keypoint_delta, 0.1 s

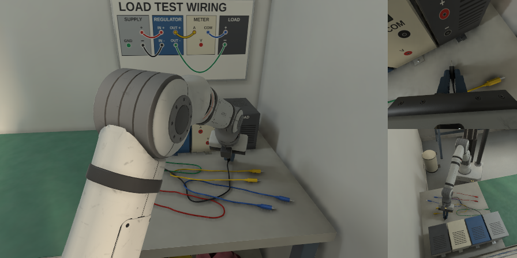R 123 450 689, 15 86 48, 95 0 -30, 10. Base. Camera 480, 0 45 89, 100 -1 0

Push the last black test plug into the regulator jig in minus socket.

R454488497496501498478501508 B500500500
